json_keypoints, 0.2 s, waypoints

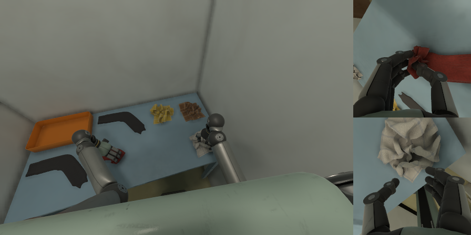R 423 -234 905, 2 1 -100, -57 -82 -1, 57, tips 0 -38 145, 23 37 147, 0 37 147, -23 37 147. L 439 313 845, -17 -40 -90, 37 82 -43, 3, tips 0 7 143, 23 -6 145, 0 -13 147, -23 -5 145. Base. Head -9 54. Camera 126 -11 1625, 57 -9 -81, -15 -99 0
{"right": {"points": [421.5, -235.3, 1025.0, 445.3, -202.8, 905.6, 401.3, -266.1, 904.5], "thumb": [0.0, -38.0, 144.9], "index": [23.0, 36.5, 146.6], "middle": [0.0, 36.7, 146.7], "ring": [-23.0, 36.6, 146.7]}, "left": {"points": [460.1, 361.2, 952.9, 443.5, 322.8, 839.9, 435.0, 304.0, 849.8], "thumb": [0.0, 7.4, 142.8], "index": [23.0, -6.4, 145.1], "middle": [0.0, -13.2, 147.3], "ring": [-23.0, -5.1, 144.8]}, "base": [0.0, 0.0, 0.000], "head": [-0.152, 0.948]}

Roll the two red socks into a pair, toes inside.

{"right": {"points": [421.6, -235.5, 1024.9, 445.4, -202.8, 905.5, 401.3, -266.3, 904.4], "index": [23.0, 36.8, 146.6], "middle": [0.0, 36.3, 146.7], "ring": [-23.0, 36.2, 146.8]}, "left": {"points": [460.7, 362.7, 952.4, 443.4, 322.0, 840.4, 436.2, 305.6, 849.3], "thumb": [0.0, 1.7, 140.0], "index": [23.0, -4.3, 144.3], "middle": [0.0, -5.0, 144.1], "ring": [-23.0, -3.5, 144.1]}, "base": [0.0, -0.1, 0.000]}
